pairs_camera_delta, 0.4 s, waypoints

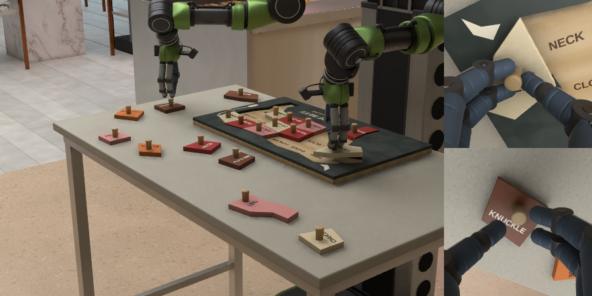R -150 -166 2135, 0 97 26, -26 25 -93, 21, tips 0 -20 145, 12 18 146, -12 19 147. L 257 -18 1672, 2 97 25, -15 -25 96, 2, tips 0 10 145, 12 -11 147, -12 -8 146. Base. Camera 1475, -2 -94 -34

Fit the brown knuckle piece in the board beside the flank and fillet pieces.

R: position x=+0 y=+22 z=+7 rotation rx=+0.1 ry=+0.0 rz=+0.2 grip=-10 thumb thumb_x=+0 thumb_y=+4 thumb_z=+0 index index_x=+0 index_y=-5 index_z=+0 middle middle_x=+0 middle_y=-5 middle_z=+0 | L: position x=+2 y=+10 z=+5 rotation rx=-0.2 ry=-0.8 rz=-0.2 grip=-2 thumb thumb_x=+0 thumb_y=-5 thumb_z=-2 index index_x=+0 index_y=+6 index_z=-2 middle middle_x=+0 middle_y=+4 middle_z=-1 | base forward=+0 left=+0 turn_left=+0.0
